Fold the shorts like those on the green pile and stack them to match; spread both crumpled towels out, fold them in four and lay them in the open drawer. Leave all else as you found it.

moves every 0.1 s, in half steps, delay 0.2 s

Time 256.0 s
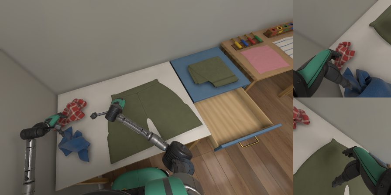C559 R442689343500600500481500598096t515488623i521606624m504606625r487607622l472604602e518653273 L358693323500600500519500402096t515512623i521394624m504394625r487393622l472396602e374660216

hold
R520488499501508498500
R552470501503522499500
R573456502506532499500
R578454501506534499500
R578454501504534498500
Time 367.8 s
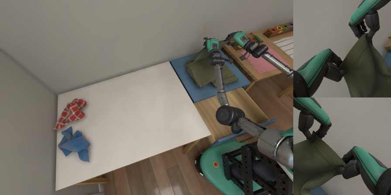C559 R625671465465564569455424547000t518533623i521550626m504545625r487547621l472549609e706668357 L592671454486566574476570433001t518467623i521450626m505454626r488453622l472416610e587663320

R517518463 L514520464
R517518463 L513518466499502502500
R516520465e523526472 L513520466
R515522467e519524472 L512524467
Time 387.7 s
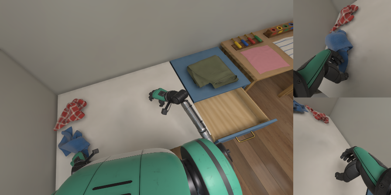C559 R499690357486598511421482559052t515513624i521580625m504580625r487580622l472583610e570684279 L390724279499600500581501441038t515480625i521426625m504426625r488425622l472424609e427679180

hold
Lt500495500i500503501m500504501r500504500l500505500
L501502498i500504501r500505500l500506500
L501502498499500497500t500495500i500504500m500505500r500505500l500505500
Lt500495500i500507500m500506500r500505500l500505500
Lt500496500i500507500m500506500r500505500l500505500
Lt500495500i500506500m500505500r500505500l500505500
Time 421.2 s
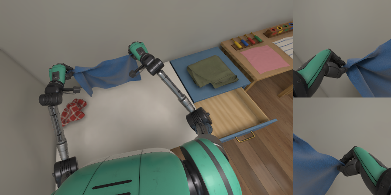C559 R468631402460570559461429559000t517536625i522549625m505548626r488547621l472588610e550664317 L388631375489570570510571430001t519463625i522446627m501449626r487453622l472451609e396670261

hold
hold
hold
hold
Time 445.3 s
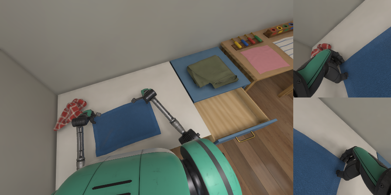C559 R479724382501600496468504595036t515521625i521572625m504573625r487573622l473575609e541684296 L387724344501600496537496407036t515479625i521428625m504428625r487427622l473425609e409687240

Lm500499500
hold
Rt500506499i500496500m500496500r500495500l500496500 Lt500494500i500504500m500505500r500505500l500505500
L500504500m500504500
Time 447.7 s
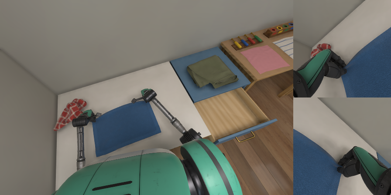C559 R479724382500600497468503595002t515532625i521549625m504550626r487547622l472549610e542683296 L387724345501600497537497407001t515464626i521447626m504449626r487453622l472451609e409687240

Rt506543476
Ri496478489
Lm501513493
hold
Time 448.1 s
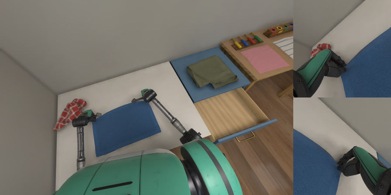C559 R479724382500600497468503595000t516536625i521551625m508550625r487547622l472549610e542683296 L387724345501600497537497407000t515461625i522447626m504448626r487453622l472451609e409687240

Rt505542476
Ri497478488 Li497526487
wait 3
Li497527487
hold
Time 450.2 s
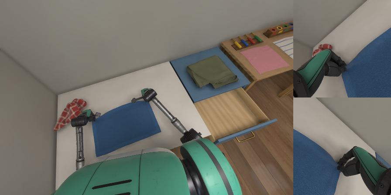C559 R480720381500600498468502595000t517536625i522551626m508550625r487547622l472549610e544684296 L388721343500600497537497407000t516460625i522446627m502451625r487453622l472451609e408687239

R508466481511500505500 L504466483511500505500
R504484491 L503484492506500502500
R500496500
hold
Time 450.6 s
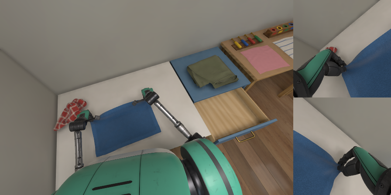C559 R481712377497600508468492594000t517536625i522551626m508550626r487547622l472549610e549686291 L389712340496600507537508407000t516459625i522446627m502450625r487453622l472451609e409688232

hold
hold
hold
hold
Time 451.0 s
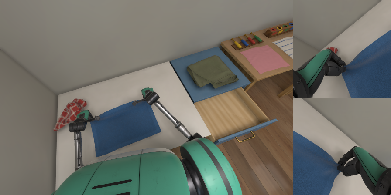C559 R481711377497600508468492594000t517536625i522551626m508550626r487547622l472549610e549686291 L389712340496600508537509408000t516459625i522446627m502450625r487453622l472451609e409688232

R506490487504498501500 L503488488503502502500
R512478474509496504500 L506476476508504503500
R516472465511496505500 L508470469511506505500
R516472465509496504500 L509472468511506505500
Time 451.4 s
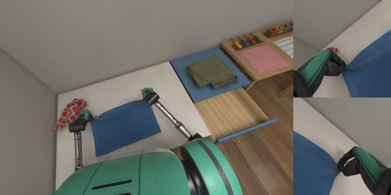C559 R481710376496600509468490594000t517536625i522551626m508550626r487547622l472549610e550686290 L389711339496600508537509407000t516459625i522446627m502450625r487453622l472451609e409688231

R515474467511494502500 L508474469509504504500
R514476468509494504500 L507476471509504504500
R513482466509498504500 L510480466509502504500
R515488459511500505500 L514486461512502503500
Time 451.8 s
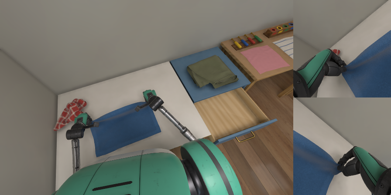C559 R484704369493598517465482592000t517537625i522551626m508550626r487547622l472549610e557687284 L391705333493598517533518407000t516459625i522445627m502450625r487453622l472451609e409689222

R516490458511500505500 L516490458512500503500
R516490458511500505500 L514492457511500505500
R516490458511500505500 L516492458511500505500
R516494458511500505500 L515494459512500503500
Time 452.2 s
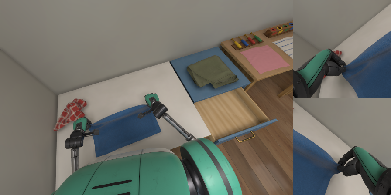C559 R487701361490596525465473590000t517537625i522551626m508550626r487547622l472549610e563688275 L393702325491596525531527409000t516459625i522445627m502450625r487453622l472451609e412689210

R513504458509500504500 L515504459511500502500
R512516460509500504500 L512514460508500503500
R514520461508500503500 L514520461508500503500
R515522462508500503500 L514522461509500504500
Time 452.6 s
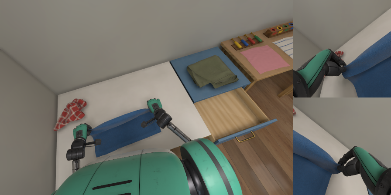C559 R490700352487594533466465587000t517537625i522551626m508550626r487547622l472549610e570687264 L396701316488594533530535412000t516459625i522445627m502450625r487453622l472451609e417686197

R514522461509500504500 L514522461509500504500
R514522461509500504500 L514524461508500503500
R512528463508500503500 L512528463508500503500
R511534464505500503500e512482448 L511534464505500503500
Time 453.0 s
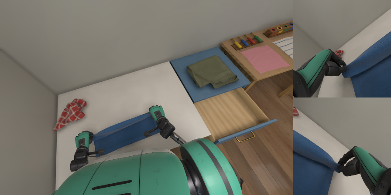C559 R493705344484591539466458584000t517537625i522551626m508550626r487547622l472549610e574685251 L399705308486591539530542414000t516459625i522445627m502450625r487453622l472451609e424682185

R513538466505500503500 L513538466505500503500
R513536466506500502500 L513538466506500502500
R511536464506500502500 L513538466506500502500
R511534469505500503500 L509534468506500502500
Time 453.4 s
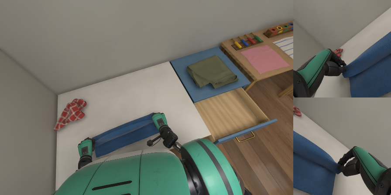C559 R495712336482588543467453582000t517537625i522551626m508550626r487547622l472549610e577681239 L401712300484589544529546416000t516459625i522445627m502450625r487453622l472451609e432676176

R506522480 L506522480
R503508492
hold
hold
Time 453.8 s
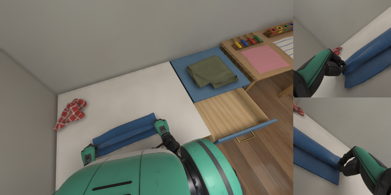C559 R497718330481587546468450580000t517537625i522551626m508550626r487547622l472549610e574678228 L403718294483586547528550418000t516459625i522445627m502450625r487453622l472451609e437672171

hold
hold
hold
hold
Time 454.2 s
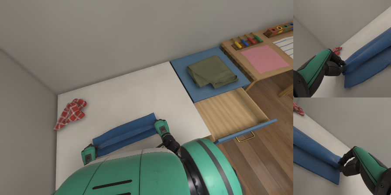C559 R498718330481587546468450581000t517537625i522551626m508550626r487547622l472549610e574677228 L403719294483587547528550418000t516459625i522445627m502450625r487453622l472451609e437672171

L500500500
hold
hold
Rt503538480i497480490m497490494r500502500l500501500 Lt505460478i497526488m503510494r500498500l499498500
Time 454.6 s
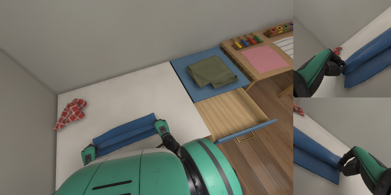C559 R497718330481587546468450581000t517537625i522551626m508550626r487547622l472549610e574677228 L403719294483587547528550418000t516459625i522445627m502450625r487453622l472451609e437672171

Rt500518492i499497497m496503498r500508500l498508501 Lt502482491i499506497m502498498r500492500l498489502
Rt499490500i499518500m498518500r498525501l497523501 Lt500513499i500486500m502481500r499476501l498476501
Rt499478501i499526501m499521501r499527500l501527500 Lt499526500i499479499m501477501r498471501l500475500
Rt499474501i499522499m500519500r501519499l502520499 Lt499530500i499480499m502481500r501480500l502484499
Rt499485500i500512499m499513500r502510499 Lt500518500i499488498m501487500r501490499l502491499
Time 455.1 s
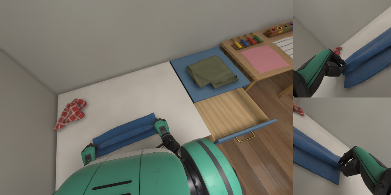C559 R498718330481587546468450581003t516538623i522557626m504556625r487557622l470559611e574677228 L403719294483587547528550418001t516458624i522441627m502444625r487443622l470439611e437672171

Rt500496499i500503499l501504499 Lt500505500i500496499m501494500l501495499
Rm500503500r500502500 Lm500497500
hold
Lt500499500
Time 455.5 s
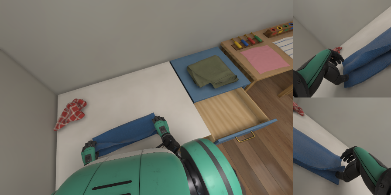C559 R498718330481587546468450581047t515515624i521578625m504577625r488578622l472579610e574677228 L403719294483587547528550418048t515486624i521422625m504423626r487422622l472421610e437672171

Li500501500
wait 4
L499500502
hold
hold
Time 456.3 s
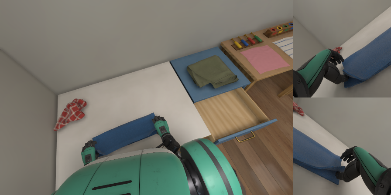C559 R498718330481587546468450581047t515516624i521578625m504578625r487578622l472580609e574677228 L403719294483587547528550418047t515484625i521422625m504422625r487422622l472420609e437672171

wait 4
R502500494 L502498494
R507498483 L507498483
R510498473 L509498472
R513498470 L508498469
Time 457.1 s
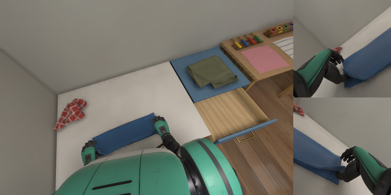C559 R498718330481587546468450581047t515516624i521578625m504578625r487578622l472580609e574677228 L403719294483587547528550418047t515484625i521422625m504422625r487422622l472420609e437672171

R513498470 L508498469
R513498470 L510498471
R517494482498500499500 L499494476498500499500
R526486505495500497500 L478484486494500498500
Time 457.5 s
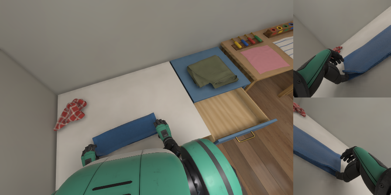C559 R500718324481587546468450580047t515516624i521578625m504578625r487578622l472580609e574673220 L405718288483587547528550418047t515484625i521423625m504422625r487422622l472420609e440667166

R532480524493500496500e560492551 L461476494492500497500
R535480530491500496500 L456474498492500497500
R527480535491500496500 L461474508491500496500
R508480539491500496500 L471476529489500498500
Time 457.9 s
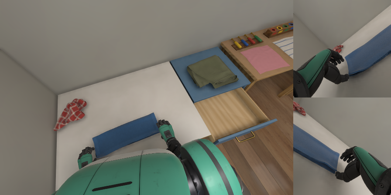C559 R505715323482588544467453582047t515516624i521578625m504578625r487578622l472580609e581669223 L401715284484588544529547417047t515484625i521423625m504422625r487422622l472420609e435663163

R492480545491500496500 L478480548491500499500
R487480549491500496500 L481482554492500497500e442538545
R487480549493500496500 L482482553491500496500e439534549
R488480547493500496500 L482480553491500496500e443534554
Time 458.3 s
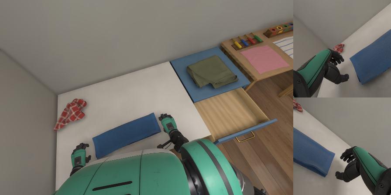C559 R508711331484591537466459585047t515516624i521578625m504578625r487578622l472580609e589670238 L395711289486591538530541414047t515484625i521423625m504422625r487422622l472420609e423666167

R489484538492500497500 L485484541494500498500e456526545
R494490520 L493490522e477512523
L498496506500500500500e496502507
hold
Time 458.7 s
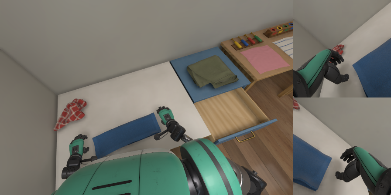C559 R505707341487594532465466587047t515516624i521578625m504578625r487578622l472580609e589674253 L391707300488594532530534411047t515484625i521423625m504422625r487422622l472420609e411673178

R501498498
hold
L500500500
R499500502
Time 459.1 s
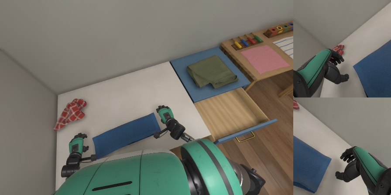C559 R505707341487594532465466587047t515516624i521578625m504578625r487578622l472580609e589674254 L391707300488594532530534411047t515484625i521423625m504422625r487422622l472420609e411673178

R499500502
hold
hold
R476496494497488498500t500502500i500499500m500499500r500498500l500499500 L487488513500496500500
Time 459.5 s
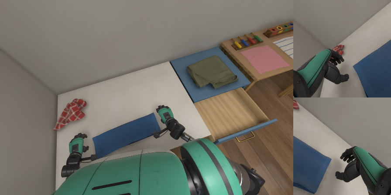C559 R505707342487594532465466587047t515516624i521578625m504578625r487578622l472580609e589675254 L391707300488594532530534411047t515484625i521423625m504422625r487422622l472420609e411673178

R451494487494476494500t501510499i500495499m500497499 L474474528500492500500
R441492485493470493500t500504500i500499500m500499500r500499500l500499500 L468468534500490500500
R441492485492470495500t500499500 L468470534500490500500
R440492482492470495500i500501501 L468470534500490500500
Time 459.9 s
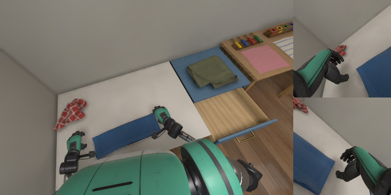C559 R498706340486595528455469584039t516521624i521575625m504576625r487577622l472579609e588675259 L388703304487594532534534412047t515484625i521423625m504422625r487422622l472420609e409675182

R441492480493470496500 L469468532500492500500
R440492482493470496500 L469468532500492500500
R439492484492470495500 L469470532500490500500
R439490484492468495500 L470470535500490500500
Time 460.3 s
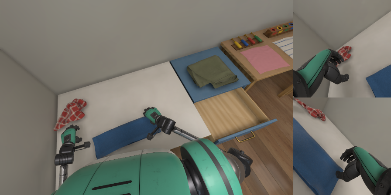C559 R486705336485597519436476573043t515518624i521576626m504576625r487577622l472579609e585677271 L381697311485594531539534415047t515484625i521423625m504422625r487422622l472420609e405679191

R440492482492470495500 L471470533500492500500
R436496477493470496500 L476472525500494500500
R433498471498470496500 L483478518
R431498467499470494500 L485480516
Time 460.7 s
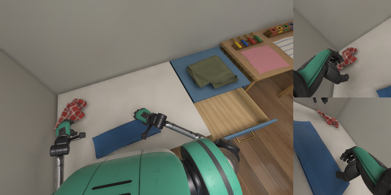C559 R472703332487599510420483558043t515518624i521576626m504576625r487577622l472579609e577679282 L374691319484594530545534417047t515484625i521423625m504422625r487422622l472420609e400681202

R431500467499470494500 L485480516502498501500
R430500468499470494500 L486478515
R430500468499470494500 L487480516500498500500
R430500468499470494500 L486480517
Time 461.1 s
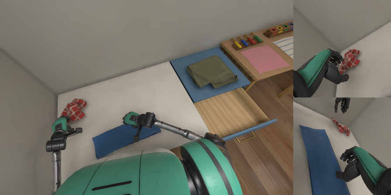C559 R457704325489599506409488539043t515518624i521576626m504576625r487577622l472579609e565681290 L371686322483594530546534418047t515484625i521423625m504422625r487422622l472420609e397681208

R431502467497470493500 L486480517
R431500467497470493500 L486478515
R431500467499470494500 L486478515500498500500
R430500468499472494500 L486480515
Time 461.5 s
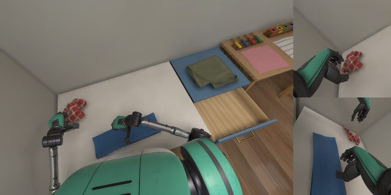C559 R442704318494600503402493517043t515518624i521576626m504576625r487577622l472579609e550682297 L368682326483594529547534418047t515484625i521423625m504422625r487422622l472420609e394680213

R430500468499472494500 L485480516
R430500468499470494500 L485480516500498500500
R431502467499470494500 L487480516
R437512468499474494500 L492484512
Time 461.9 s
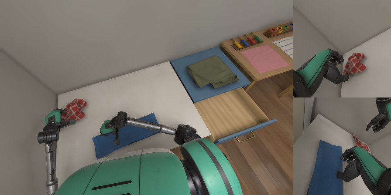C559 R427704311498600501400498495043t515518624i521576626m504576625r487577622l472579609e534680301 L365678329483594529548534419047t515484625i521423625m504422625r487422622l472420609e391679218

R444520468502478494500 L496488509
R449524469502480494500e444472509 L498492506
R448526470502480494500e445458519 L498492506
R448528473502482494500e443452518 L497492508
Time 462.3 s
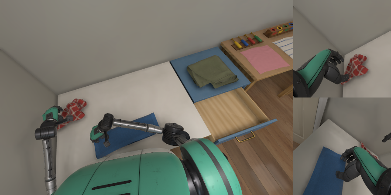C559 R414708304504600501403504476043t515518624i521576626m504576625r487577622l472579609e518675302 L363675332483594529548534419047t515484625i521423625m504422625r487422622l472420609e389677222

R452524475503482495500e444454509 L497492508
R470514483502488497500e465472503
R490504493e487490501 L500496500
hold
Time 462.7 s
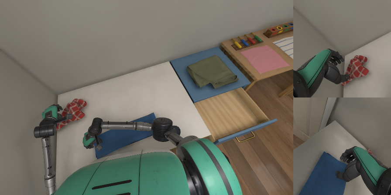C559 R404713299508600503407509463043t515518624i521576626m504576625r487577622l472579609e506666305 L363673333483594529548534419047t515484625i521423625m504422625r487422622l472420609e388677224

hold
hold
hold
hold
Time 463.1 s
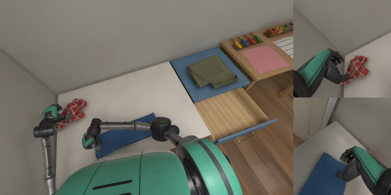C559 R403713299508600503408509463043t515518624i521576626m504576625r487577622l472579609e504664306 L363673333482594529548534419047t515484625i521423625m504422625r487422622l472420609e388677225

R499498497
hold
hold
R500500500
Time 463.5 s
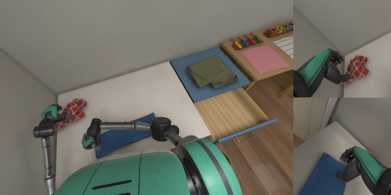C559 R403713299508600503408509463043t515518624i521576626m504576625r487577622l472579609e504664306 L363673333482594529548534419047t515484625i521423625m504422625r487422622l472420609e388677225

hold
R500508500
R498524499e498494503
R497536498e496488507
R496540499e494488506
R497534501e495490504
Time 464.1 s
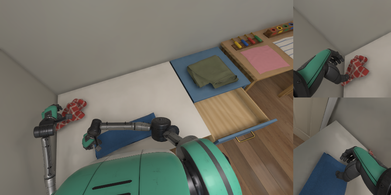C559 R403716298508600503408509463043t515518624i521576626m504576625r487577622l472579609e504664306 L363673333482594529548534419047t515484625i521423625m504422625r487422622l472420609e388677225

R500522500e497492505
R500514500e498494503
R500512500e498496503
R500510500e499496502
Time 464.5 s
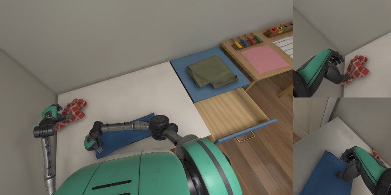C559 R402722298508600503408509463043t515518624i521576626m504576625r487577622l472579609e502662307 L363673333482594529548534419047t515484625i521423625m504422625r487422622l472420609e388677225

Rt500500501
Ri500501500
hold
hold
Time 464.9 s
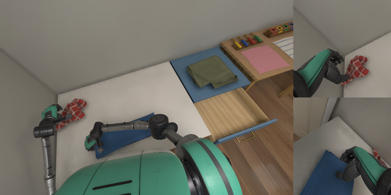C559 R402724298508600503407508463044t515517624i521575625m504576625r487577622l472579609e502661307 L363673333482594529548534419047t515484625i521423625m504422625r487422622l472420609e388677225

Rt500506500i500495500m500495500r500495500l500495500
hold
Ri500495500m500495500r500495500l500495500
Rt500506499i500495500m500495500r500495500l500495500
Rt500506499i500495500m500495500r500495500l500495500
